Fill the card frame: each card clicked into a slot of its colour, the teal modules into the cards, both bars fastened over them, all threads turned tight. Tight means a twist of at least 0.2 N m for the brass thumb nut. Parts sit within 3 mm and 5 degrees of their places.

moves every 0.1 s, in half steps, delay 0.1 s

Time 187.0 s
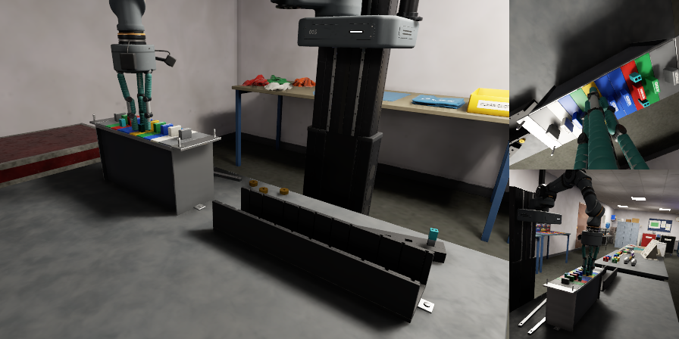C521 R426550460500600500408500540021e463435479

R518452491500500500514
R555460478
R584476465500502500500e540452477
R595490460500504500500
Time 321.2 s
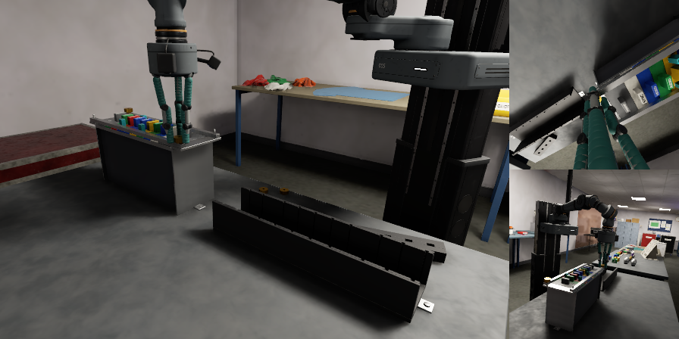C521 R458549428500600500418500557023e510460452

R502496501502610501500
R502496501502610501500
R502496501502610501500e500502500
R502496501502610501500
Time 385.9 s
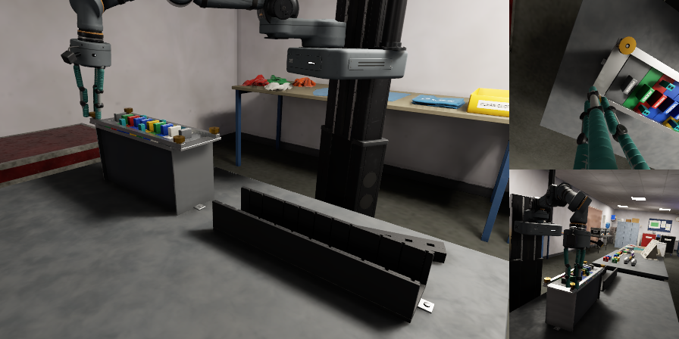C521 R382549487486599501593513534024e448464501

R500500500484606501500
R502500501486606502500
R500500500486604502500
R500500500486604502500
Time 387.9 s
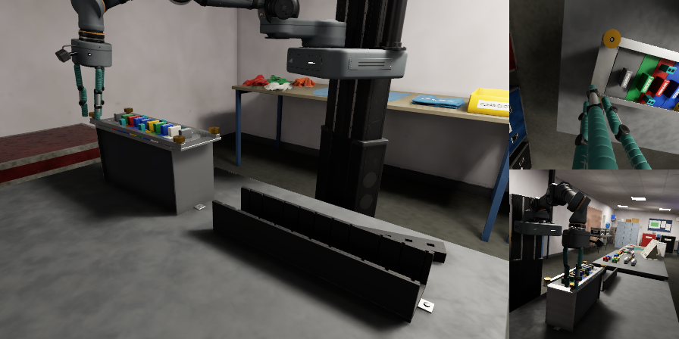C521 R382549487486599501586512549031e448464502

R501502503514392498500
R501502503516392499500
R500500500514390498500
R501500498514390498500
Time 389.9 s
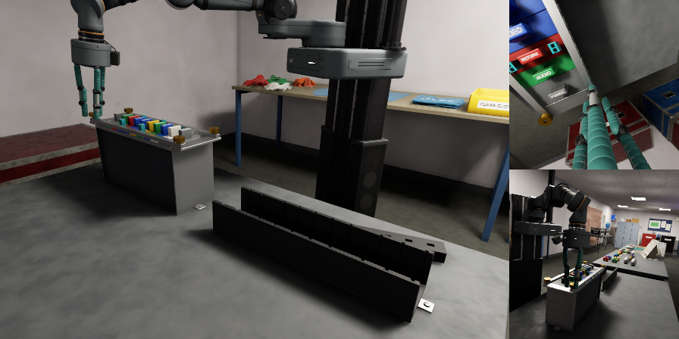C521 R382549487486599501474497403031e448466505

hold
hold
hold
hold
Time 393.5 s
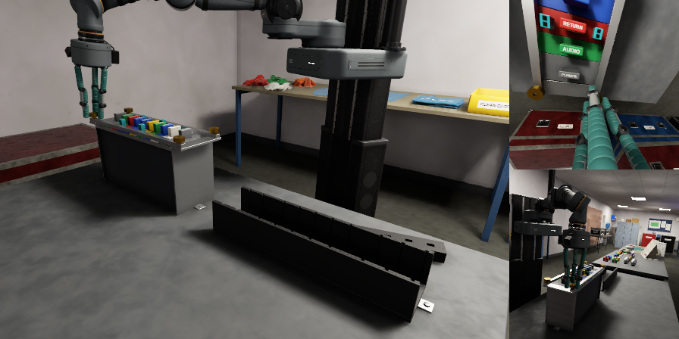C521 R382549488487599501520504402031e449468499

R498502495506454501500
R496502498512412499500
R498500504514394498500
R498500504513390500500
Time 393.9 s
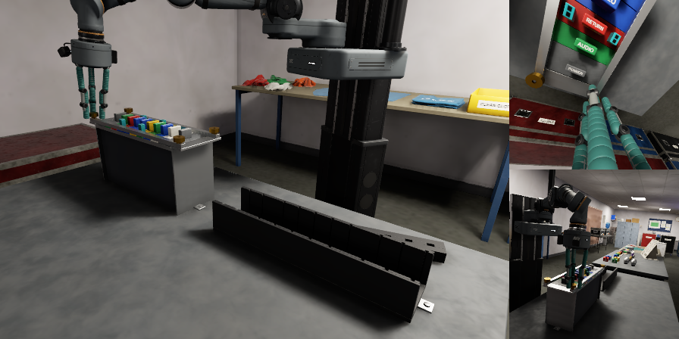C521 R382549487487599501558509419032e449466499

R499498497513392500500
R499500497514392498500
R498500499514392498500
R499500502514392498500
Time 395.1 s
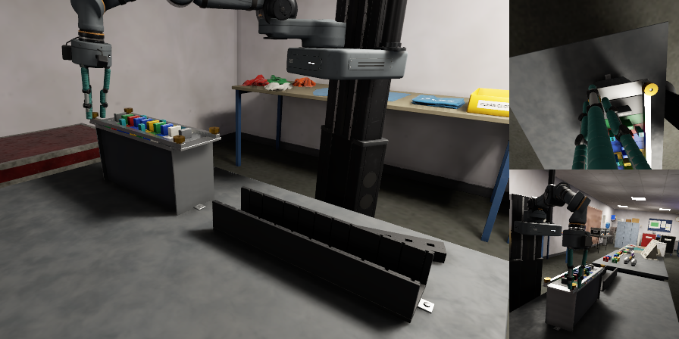C521 R382549487486599501491498600032e448465504

R500500500514390498500
R500500500514392498500
R500500500514392498500
R500500500514392498500
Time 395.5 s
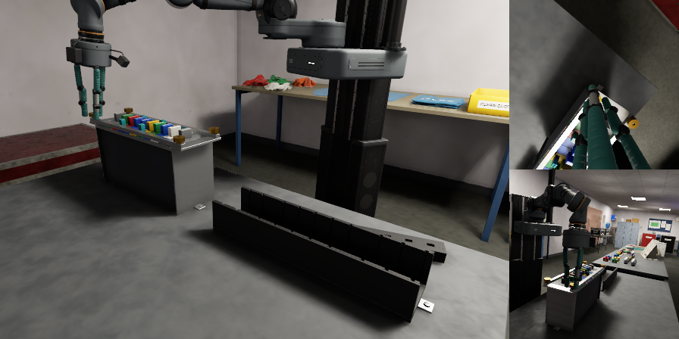C521 R382549487486599500427490568032e448466504

R501502503515392501500
R499502502513390500500
R501502503514390498500
R498500499516392499500
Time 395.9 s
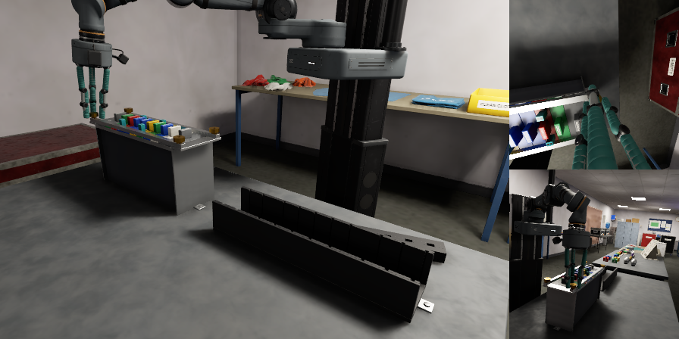C521 R382549488486599500401486491032e448465505

R501500498516392499500
R500500500514392498500
R499500502514392498500
R500500500513398500500
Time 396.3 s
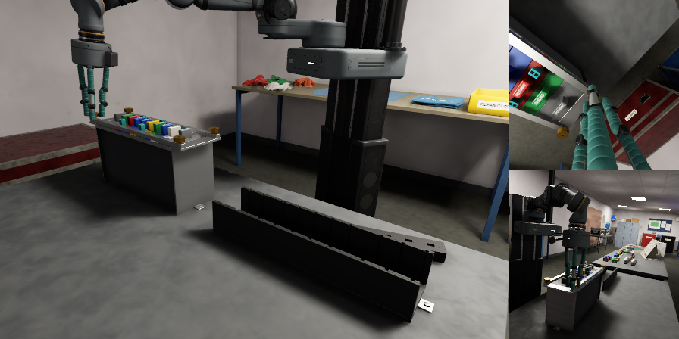C521 R382549487486599500440492421032e448466505

R500500500509436500500
hold
hold
hold
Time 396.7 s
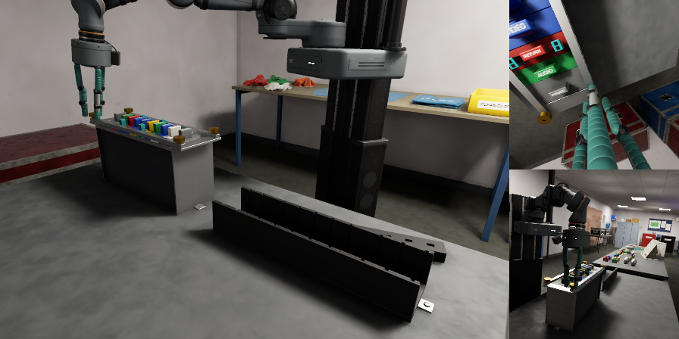C521 R382549488486599500474497403032e448466505

hold
R499500497500502500490
R499500497497512501500
R500502500493550501500
R500500500488588501500e499506502
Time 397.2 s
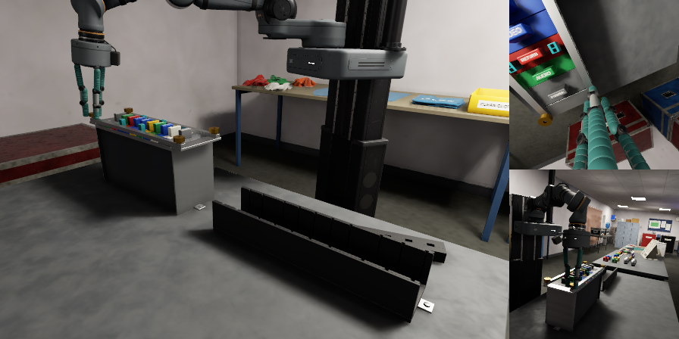C521 R382549487486599500466495406026e448466505

R500500500487606500500
R500500500486610502496
R500500500484610501500
R500500500484608501500
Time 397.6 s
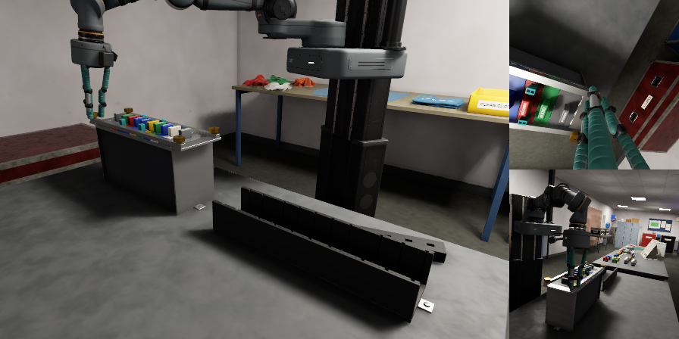C521 R382549487486599501406487469025e448467505

R500500500484608501500
R500500500486610502500
R500500500486610502500
R500500500485608504500e498496504
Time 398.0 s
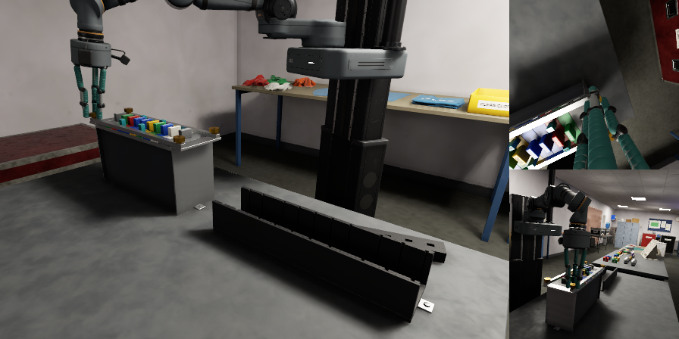C521 R382549487487599501409487540025e448466504

R499500497481612502500
R499502497481616502500
R500502500483614503500
R500502500485612504500
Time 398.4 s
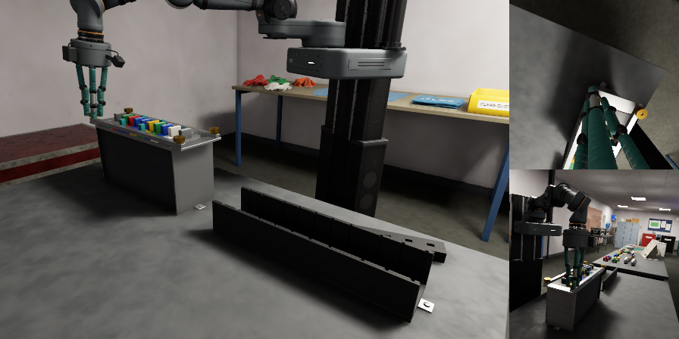C521 R382549487486599501478496598025e448465504

R500502500486610502500
R500502500484610501500
R500502500484608501500
R500502500486608502500
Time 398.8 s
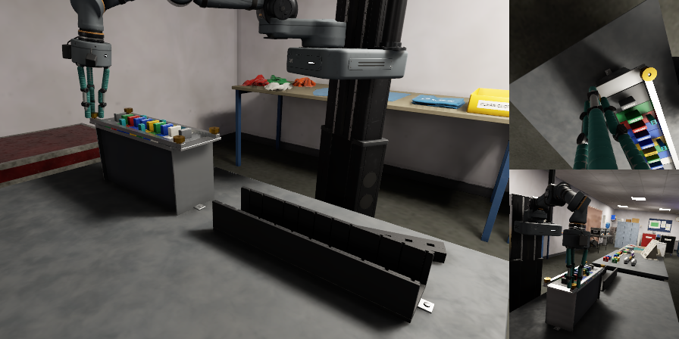C521 R382549487486599501549506587025e448465503

R500502500486610502500
R500502500486610502500
R500500500484608501500
R500500500484608501500
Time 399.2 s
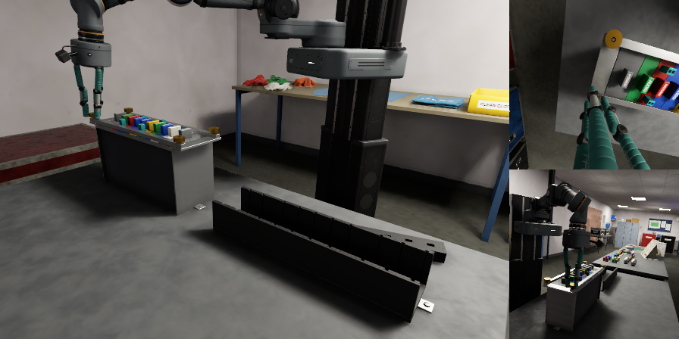C521 R382549487486599501598513512025e448465501

R500500500486608502500e503498499
R500500500486608502500
R500500500486610502500
R500500500486610502500
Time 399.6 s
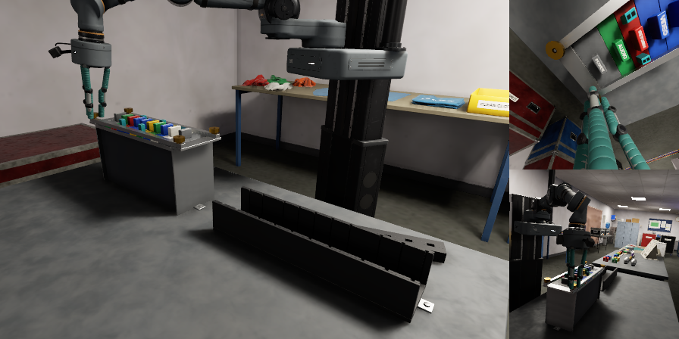C521 R382549487486599500581511443025e448465501

R500500500486608502500
R500500500486600502510
R500500500491560500507
R500500500498510499500
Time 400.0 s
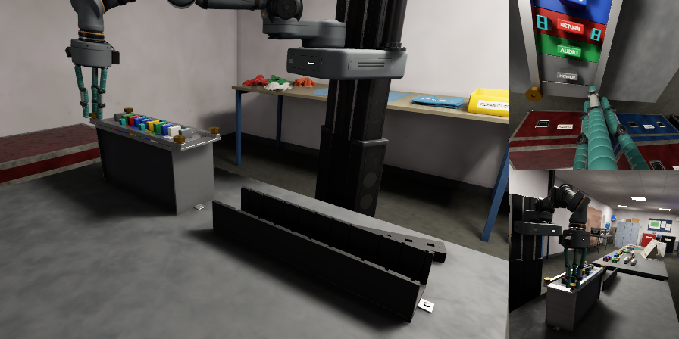C521 R382549487486599500520503402026e449466499

R498502499506454501500
R498502499513412502500
R499500502513394500500
R500500500514390498500
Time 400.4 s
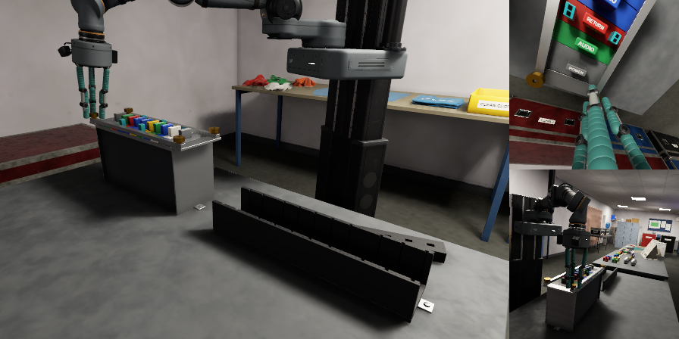C521 R382549487486599500566510425032e449465500

R499500502516390499500
R498500499514390498500
R498500499514392498500
R500500500513392500500
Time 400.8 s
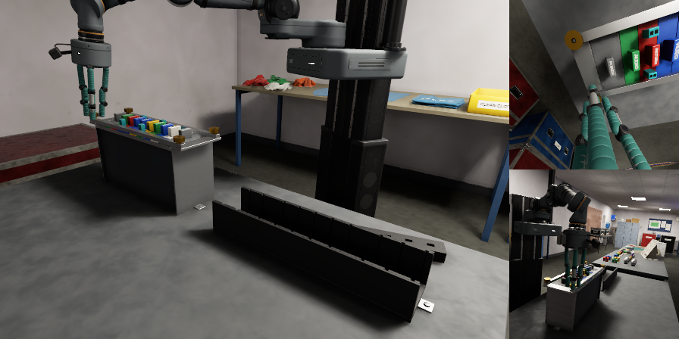C521 R382549487486599501599514499032e448465502

R500500500513392500500
R501500503514392498500
R501502503514392498500
R500502500514392498500
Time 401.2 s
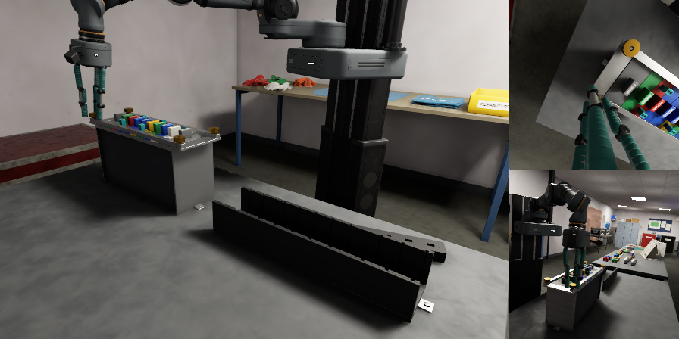C521 R382549487486599500567509574032e448464503

R499502502514392498500
R500500500514390498500
R500500500516390499500
R501500498514390498500
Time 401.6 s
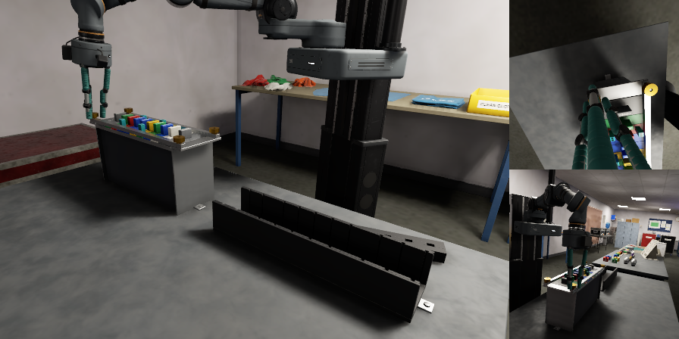C521 R382549487486599501491498600032e448465504

R500500500514392498500
R499500502514392498500
R500500500514392498500
R500500500514392498500
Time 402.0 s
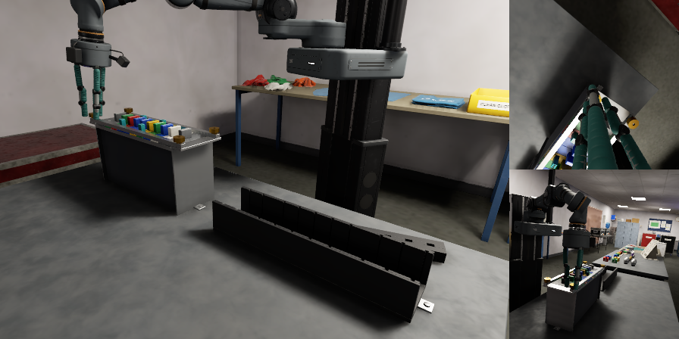C521 R382549487486599500428490568032e448466504

R502502501514390498500
R501502503516390499500
R499502502515392501500
R498500499513392500500
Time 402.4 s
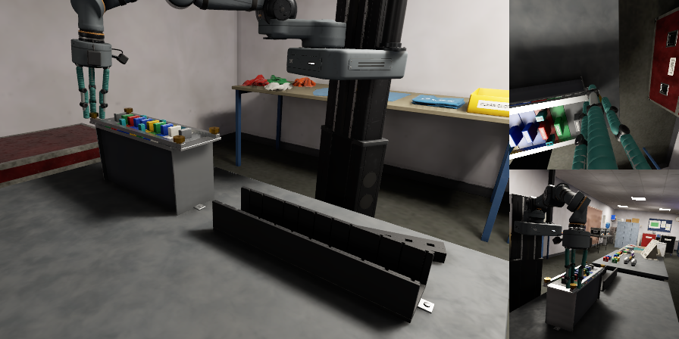C521 R382549487486599500403486481032e448466505

R500498500514392498500
R501500498516392499500
R501500498516390499500
R500500500514398498500
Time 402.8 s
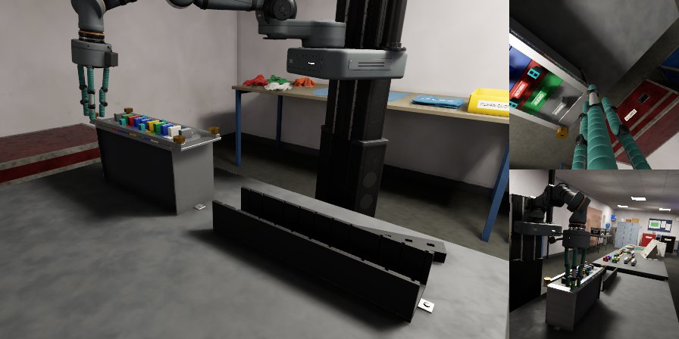C521 R382549487486599501440492421032e448466505

R500500500507438499500
R500500500503478499500
hold
hold
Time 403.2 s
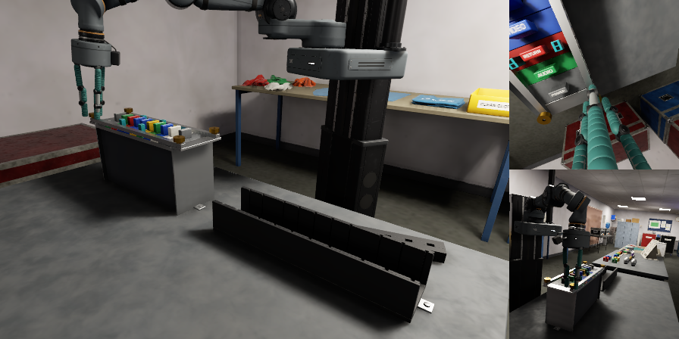C521 R382549487486599500475497403032e448466505

R499500502500504500490
R499502502499514502500
R500502500493550501500
R500500500488588501500e498504499
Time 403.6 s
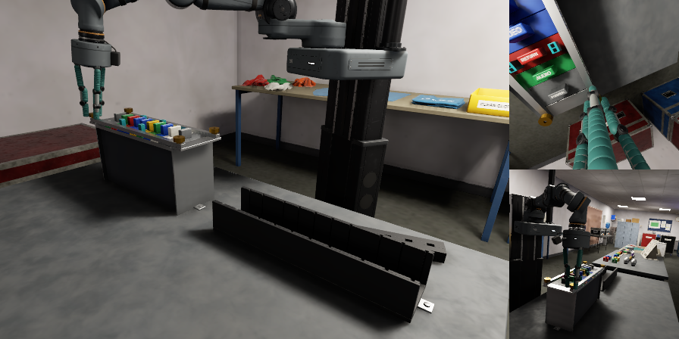C521 R382549487486599500459494409025e448466505

R500500500486606502500
R500500500486610502496
R500500500484610501500
R500500500484608501500e499504506
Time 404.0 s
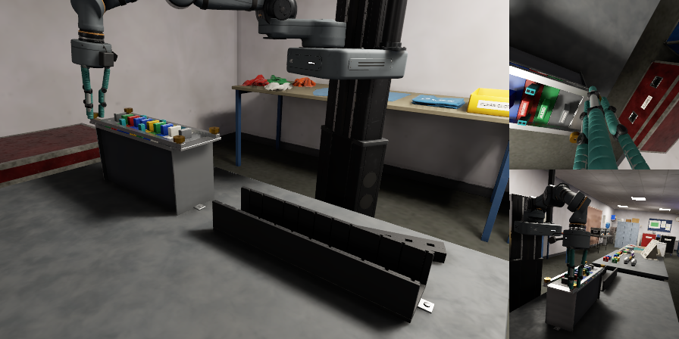C521 R382549487486599501406487469025e448466504

R500500500484608501500
R500500500484610501500
R500500500486610502500
R499500497483612503500
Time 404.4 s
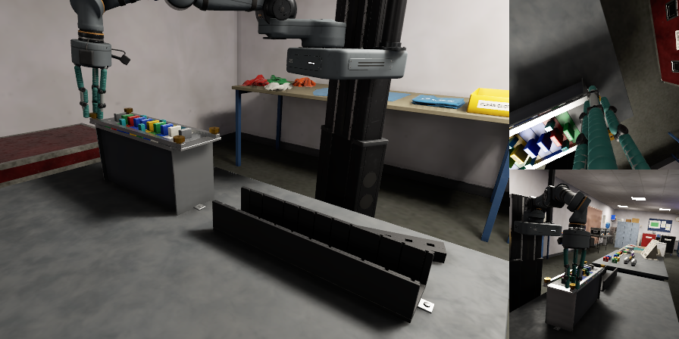C521 R382549489487599502413488548031e448467505

R499500488482614505490
R494500479482616505500
R489498472481616506500
R479498470484614510500
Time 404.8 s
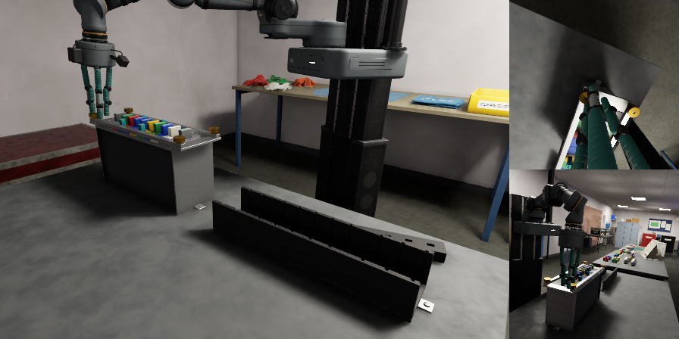C521 R385549491490599502467495594024e447466505

R470496474486612511500
R467496481483608512500
R464496487483608512500e503494504
R462494495485608513500e499500506
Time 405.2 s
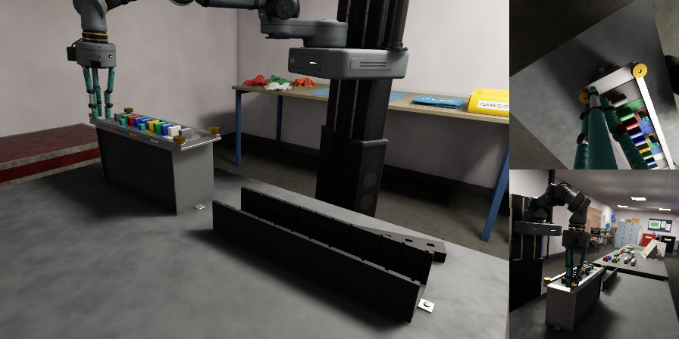C521 R387549487490600502549503587024e448465503

R462496504486608511500e502498505
R464496509485608513500
R452496512484618514500
R445494508485618513500
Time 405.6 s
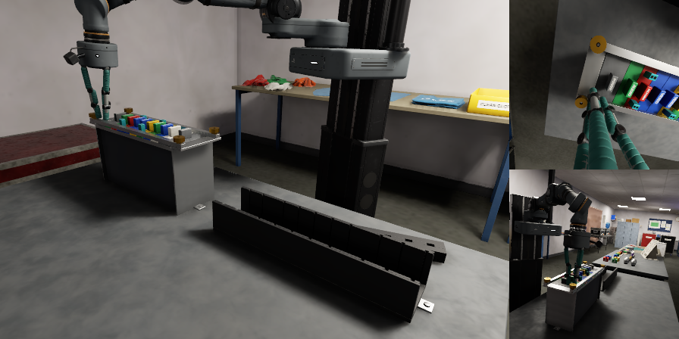C521 R388550489490599502599510514022e448463503

R492510494504478497500
hold
hold
hold
